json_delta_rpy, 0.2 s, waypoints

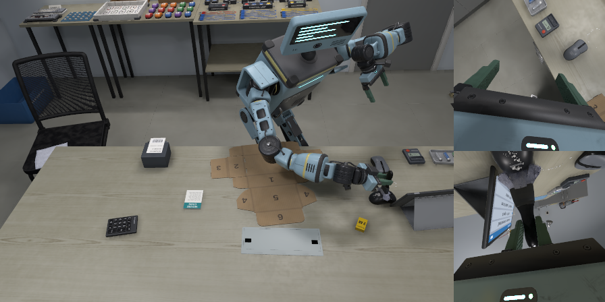R 731 -126 125, 42 83 -36, -89 45 0, 24. L 440 168 277, 41 30 -86, 16 -95 -26, 110. Base. Camera 1173 -1159 1169, -63 41 -66, 59 81 -6

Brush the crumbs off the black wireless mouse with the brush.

{"right": {"position": {"x": -9.3, "y": -19.5, "z": 1.0}, "rotation": {"roll": 0.0, "pitch": 0.2, "yaw": 0.1}, "grip": 0.00}, "left": {"position": {"x": 0.1, "y": 0.0, "z": 0.0}, "rotation": {"roll": 0.1, "pitch": 0.1, "yaw": 0.0}}}
